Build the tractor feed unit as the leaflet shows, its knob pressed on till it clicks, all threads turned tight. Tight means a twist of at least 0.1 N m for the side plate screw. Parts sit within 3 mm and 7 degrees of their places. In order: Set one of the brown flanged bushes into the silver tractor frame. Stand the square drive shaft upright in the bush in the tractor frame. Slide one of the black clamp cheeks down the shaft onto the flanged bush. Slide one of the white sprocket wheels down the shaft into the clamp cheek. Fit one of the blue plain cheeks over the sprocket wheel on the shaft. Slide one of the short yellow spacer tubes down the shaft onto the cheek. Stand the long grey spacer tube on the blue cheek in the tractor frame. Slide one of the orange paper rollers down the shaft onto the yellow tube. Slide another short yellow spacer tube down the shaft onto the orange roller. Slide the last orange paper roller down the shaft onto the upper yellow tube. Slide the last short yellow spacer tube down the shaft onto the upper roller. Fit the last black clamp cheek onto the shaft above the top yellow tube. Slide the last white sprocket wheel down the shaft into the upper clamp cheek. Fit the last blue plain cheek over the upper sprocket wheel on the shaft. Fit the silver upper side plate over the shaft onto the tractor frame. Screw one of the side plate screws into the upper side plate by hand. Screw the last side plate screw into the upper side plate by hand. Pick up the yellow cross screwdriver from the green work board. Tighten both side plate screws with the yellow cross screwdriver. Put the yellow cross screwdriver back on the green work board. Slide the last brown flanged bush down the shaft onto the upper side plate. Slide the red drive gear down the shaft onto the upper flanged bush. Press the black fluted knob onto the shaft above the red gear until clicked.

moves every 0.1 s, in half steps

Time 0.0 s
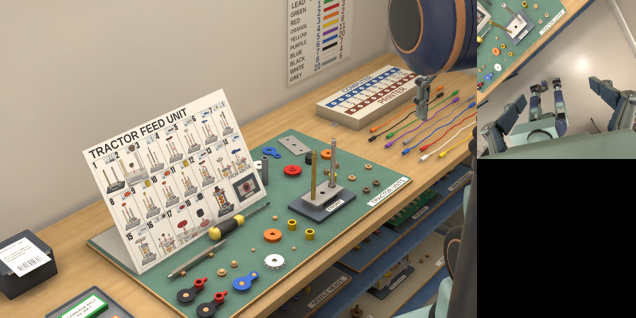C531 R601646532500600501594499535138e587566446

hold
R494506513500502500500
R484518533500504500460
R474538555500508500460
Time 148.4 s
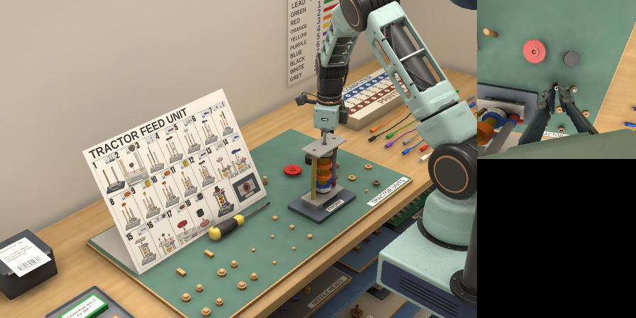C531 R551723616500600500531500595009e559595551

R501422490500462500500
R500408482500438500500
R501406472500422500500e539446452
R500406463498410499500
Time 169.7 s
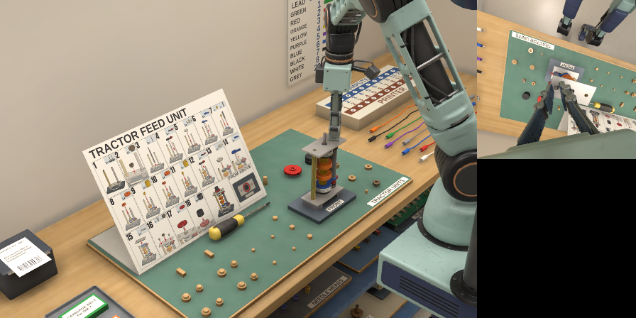C531 R551685587499600500489500401016e557576508

R500498500500388500500
R500498500499386502500e531488513
R500500500499384502500
R499500502499386502500
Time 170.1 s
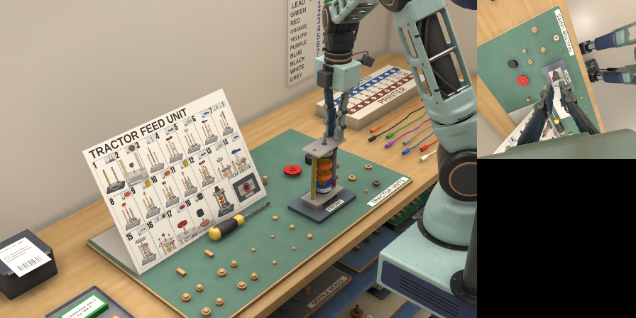C531 R551685587500600499568499427016e565573512

R500500500502388501500
R501500498502384501500
R500500497499388502500
R497500500499386502500
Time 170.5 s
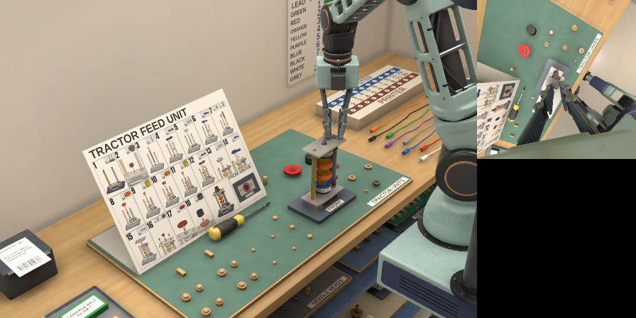C531 R551684587501600499600499504016e571571514

R500500500500386500500
R501500498500386500500
R500500500499386502500
R500500500499386502500
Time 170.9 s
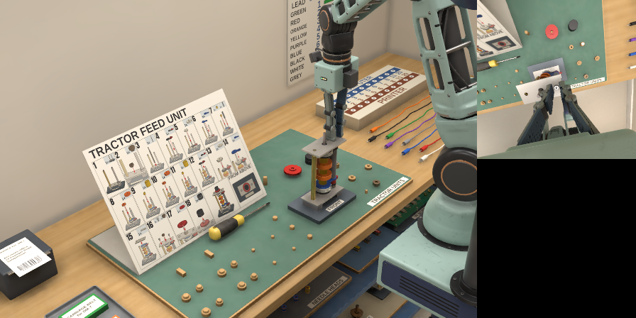C531 R551685587501600499562500579016e575570515

R500500500502388501500
R500500500502386501500e508496499
R500500500500402500500
R500500500500446500500
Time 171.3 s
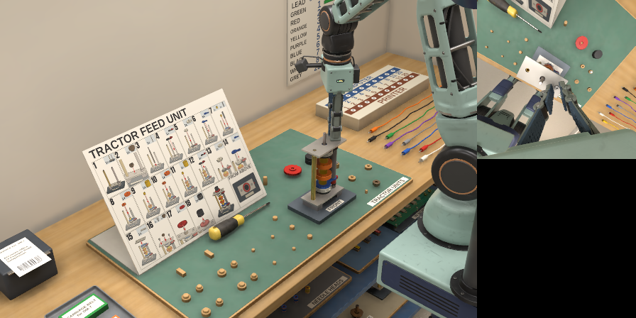C531 R550685587501600501491499600016e577569516

R501500498500482500500
hold
R500500500
R500500500500502500484
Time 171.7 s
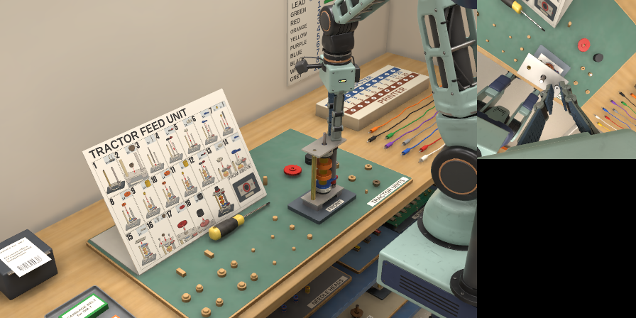C531 R551684587501600501488499599016e578569516

R500500500
hold
hold
hold
hold
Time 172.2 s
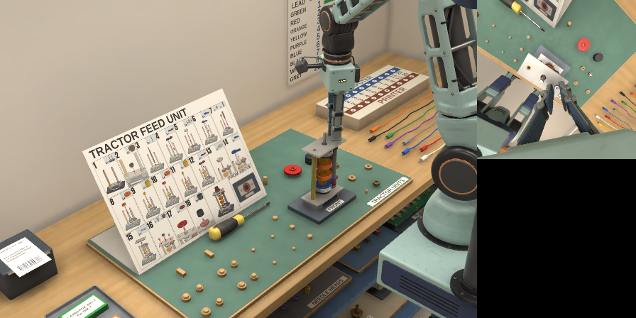C531 R551684587501600501488499599012e578569516

hold
hold
hold
hold
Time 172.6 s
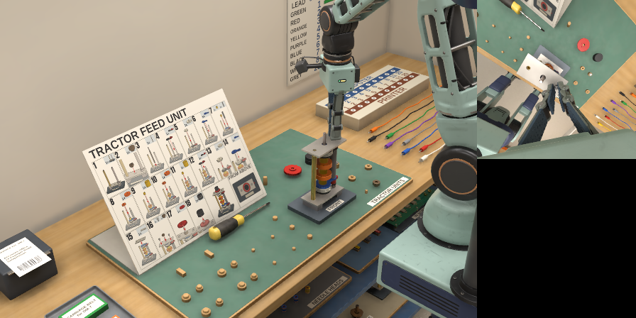C531 R551684587501600501488499599009e578569516

R500500500500514500500
R500500500500558500500
R498500499498598499500
R498500499498614499500
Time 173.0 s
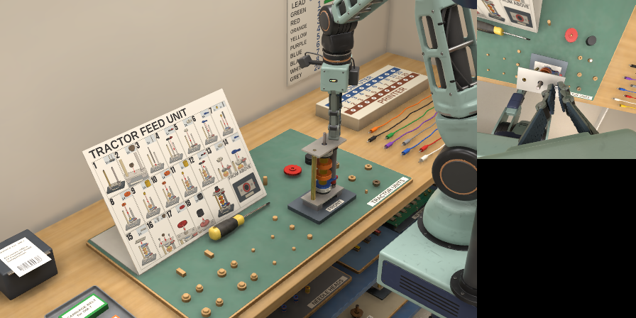C531 R551684587502600500539499592009e576570516

R498500499500616500500
R498500499500614500500
R498500499501616498500e477506493
R497500500500616497500
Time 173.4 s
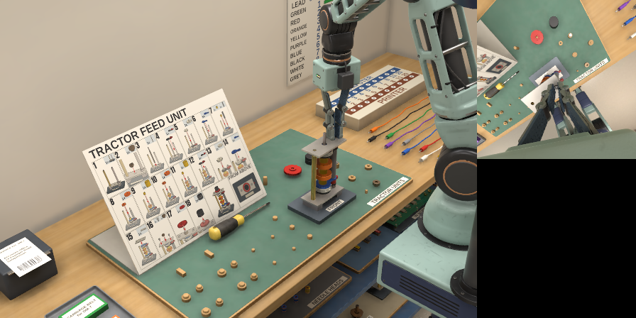C531 R550684587501600499595499531009e573570515

R499500502498614499500
R499500502500618500500
R499500502501616498500
R499500502501614498500
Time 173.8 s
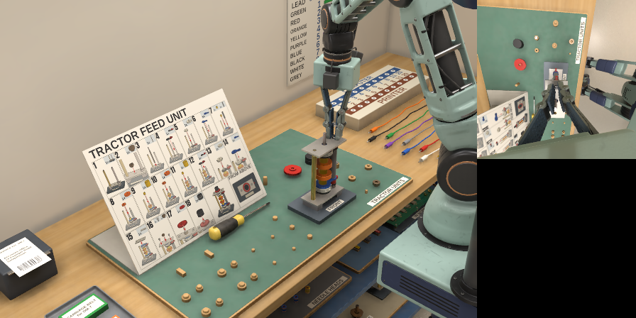C531 R550684587500600498584499446009e568572513

R499500502501614498500e469510487
R499502502501616498500
R499502502500616497500
R500502503498614499500
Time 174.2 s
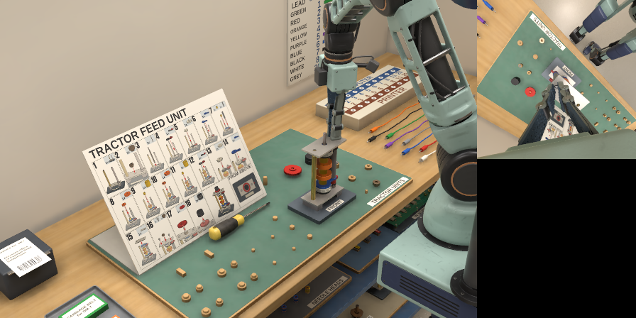C531 R550685587499600498512498401009e561574511

R500502503501614498500
R502502501501614498500e449524480
R502502501500614497500
R502502501500618497500
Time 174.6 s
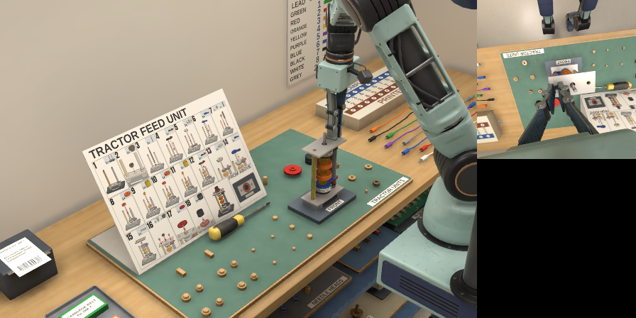C531 R551684587498600499432498427009e551579507

R502502501500616497500
R502502501500616497500
R500502500500602497500
R500502500500558497500
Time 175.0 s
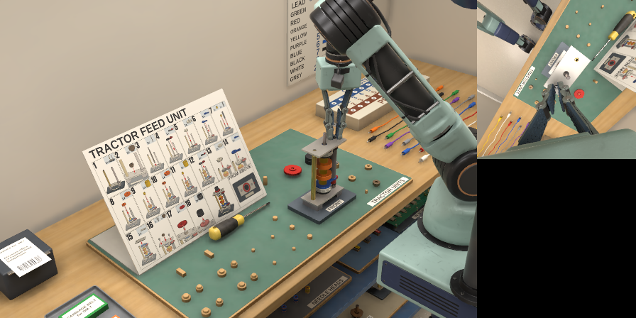C531 R551684587499600501400499495009e539587504

hold
R502502501500502500500
hold
R500502500500500500510
R500502500500500500507
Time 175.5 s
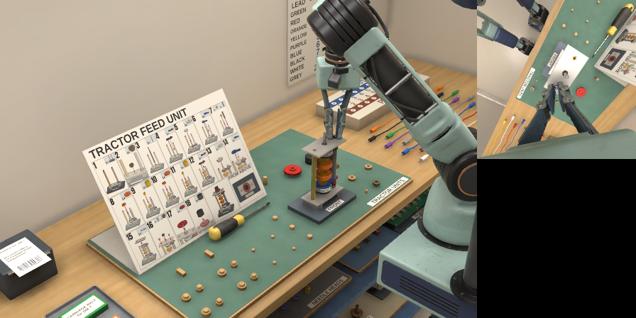C531 R551684587499600501400499498010e538588504

hold
hold
R502502501500486500500
R501502498500440500500
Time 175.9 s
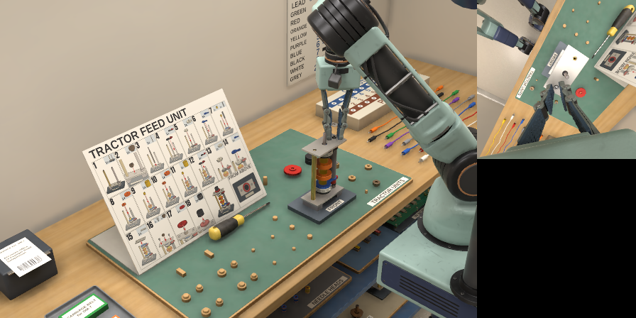C531 R551684587499600501400499494016e539588504

R500502500500400500500
R500502500500386503500
R499502502500380503500
R499502502502380501500
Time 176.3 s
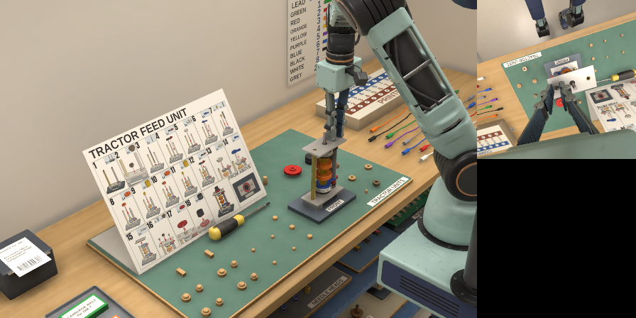C531 R551685587499600500436499424016e551579507

R496502502502382501500
R497502500499384502500
R499502502499380502500
R499502502499382502500
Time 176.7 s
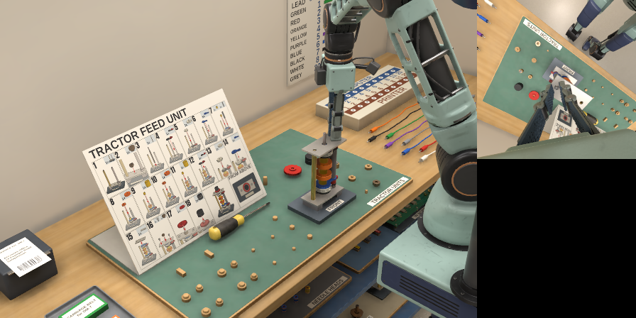C531 R551685587500600499520499402016e561574511

R498500499500382503500
R498500499500382503500
R501500498499382502500e521494510
R500500500500384500500
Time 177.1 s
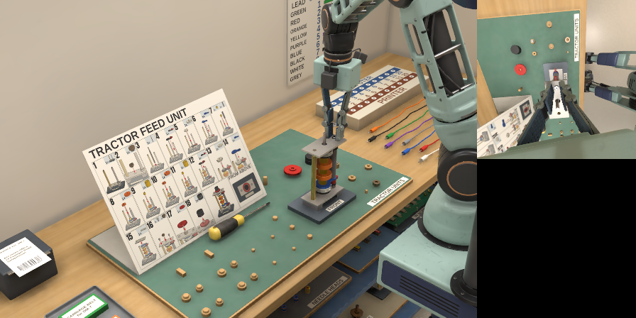C531 R551685587500600499588499453016e568572513

R498502499499380502500
R500500500499380502500
R500500500500382500500
R500500500502382501500
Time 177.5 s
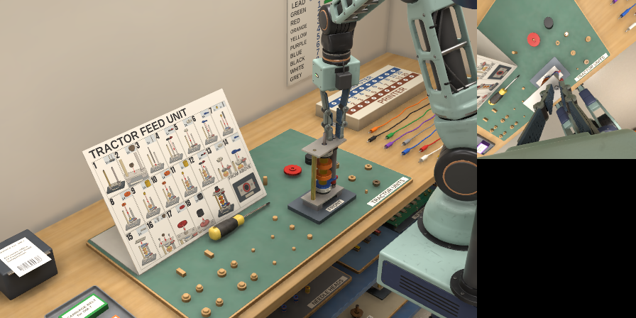C531 R550685587502600499591499541016e573571515

R501500498499384502500
R500500500499382502500
R500500500499382502500
R500500500500380503500
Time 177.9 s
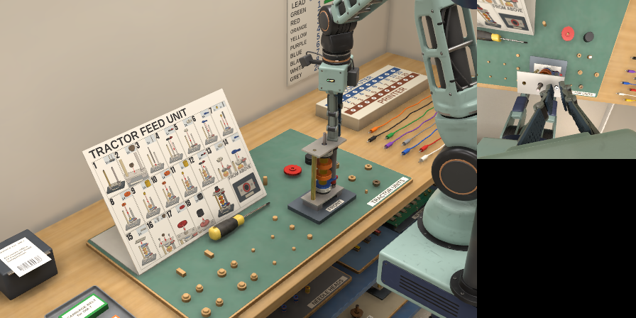C531 R550685587501600500526500596016e577570516

R500500500502396501500
R500500500500442500500
R500500500500482500500
hold
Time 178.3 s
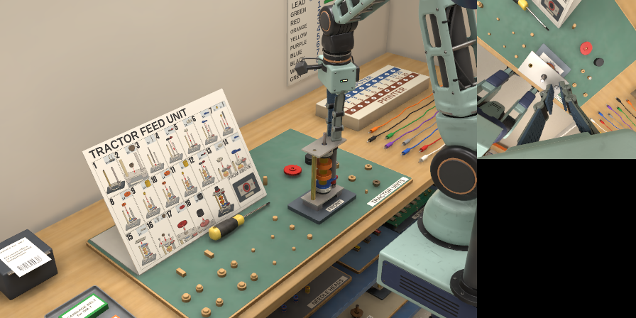C531 R550685587501600501478499597016e579569517

hold
R500500500500502500484
hold
hold
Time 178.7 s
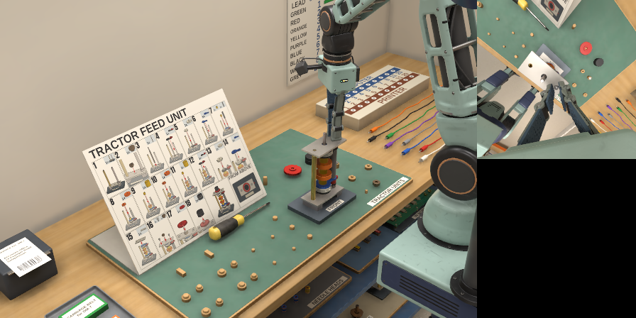C531 R550685587501600501478499598010e579569517

hold
hold
hold
R500500500500514500500
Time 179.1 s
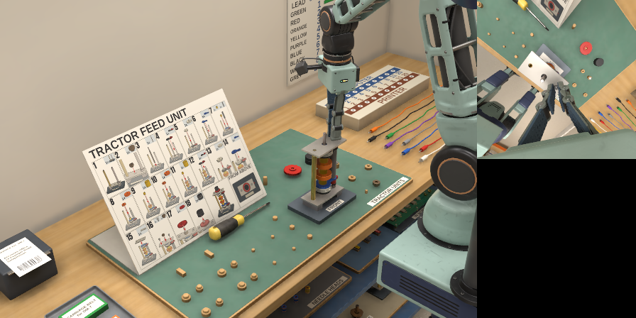C531 R550685587501600501478499598009e579569517

R500500500500556500500e485502495
R502500501498594499500
R502500501500606497500
R502500501501608498500
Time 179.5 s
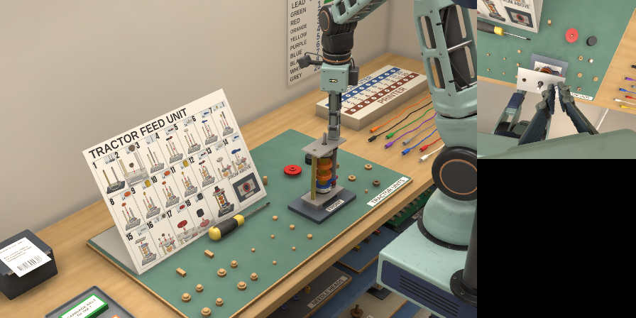C531 R550685587501600500537500593009e576570516

R502500501501610498500
R502500501500612500500
R503502500500612500500
R503502500500610497500
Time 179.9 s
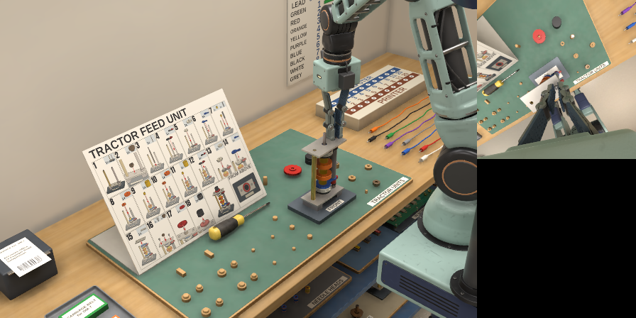C531 R550685587500600499594500535009e573570515

R503502500500612497500e475506492
R503502500500612497500
R503502500500610497500
R503502500500610497500
